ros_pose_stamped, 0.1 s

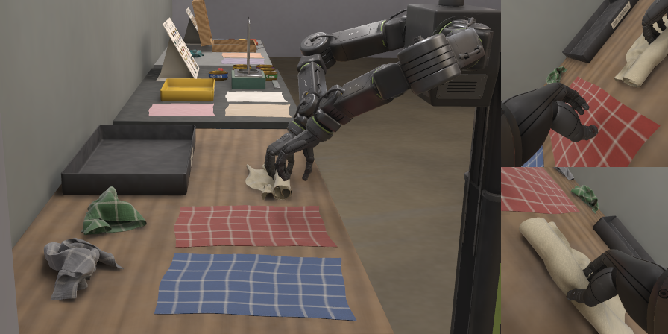R 468 -56 25, 2 1 -100, 97 24 2, 21, tips 20 17 106, 17 52 107, 1 49 107, -11 46 102, -24 41 92. L 449 201 101, 0 0 -100, -96 26 0, 30, tips 13 -18 105, 17 -61 105, 3 -60 105, -11 -61 102, -23 -62 91. Base. Camera 617 1782 570, -4 -96 -27, -100 3 1
right_pose: {position: {x: 0.4681, y: -0.0563, z: 0.0251}, orientation: {x: 0.617, y: 0.787, z: 0.008, w: 0.006}}
right_gripper: {position: 0.0210}
right_thumb: {thumb_x: 0.0203, thumb_y: 0.0170, thumb_z: 0.1057}
right_index: {index_x: 0.0169, index_y: 0.0523, index_z: 0.1071}
right_middle: {middle_x: 0.0007, middle_y: 0.0490, middle_z: 0.1071}
right_ring: {ring_x: -0.0107, ring_y: 0.0463, ring_z: 0.1021}
right_little: {little_x: -0.0236, little_y: 0.0407, little_z: 0.0921}
left_pose: {position: {x: 0.4494, y: 0.2007, z: 0.1013}, orientation: {x: 0.606, y: -0.795, z: 0.000, w: 0.001}}
left_gripper: {position: 0.0298}
left_thumb: {thumb_x: 0.0129, thumb_y: -0.0180, thumb_z: 0.1047}
left_index: {index_x: 0.0173, index_y: -0.0606, index_z: 0.1050}
left_middle: {middle_x: 0.0033, middle_y: -0.0603, middle_z: 0.1051}
left_ring: {ring_x: -0.0107, ring_y: -0.0609, ring_z: 0.1024}
left_little: {little_x: -0.0235, little_y: -0.0621, little_z: 0.0915}
base: {forward: 0.0000, left: 0.0000, turn_left: 0.000}

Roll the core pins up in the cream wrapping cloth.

right_pose: {position: {x: 0.4671, y: -0.0557, z: 0.0235}, orientation: {x: 0.620, y: 0.784, z: 0.008, w: 0.006}}
right_gripper: {position: 0.0065}
right_thumb: {thumb_x: 0.0172, thumb_y: 0.0576, thumb_z: 0.0897}
right_index: {index_x: 0.0163, index_y: 0.0281, index_z: 0.0971}
right_middle: {middle_x: 0.0035, middle_y: 0.0362, middle_z: 0.1011}
right_ring: {ring_x: -0.0100, ring_y: 0.0440, ring_z: 0.1009}
right_little: {little_x: -0.0231, little_y: 0.0403, little_z: 0.0918}
left_pose: {position: {x: 0.4492, y: 0.2007, z: 0.1014}, orientation: {x: 0.606, y: -0.795, z: 0.000, w: 0.001}}
left_gripper: {position: 0.0293}
left_thumb: {thumb_x: 0.0126, thumb_y: -0.0184, thumb_z: 0.1043}
left_middle: {middle_x: 0.0033, middle_y: -0.0604, middle_z: 0.1050}
left_ring: {ring_x: -0.0107, ring_y: -0.0610, ring_z: 0.1024}
left_little: {little_x: -0.0235, little_y: -0.0614, little_z: 0.0915}
base: {forward: 0.0002, left: 0.0001, turn_left: 0.000}
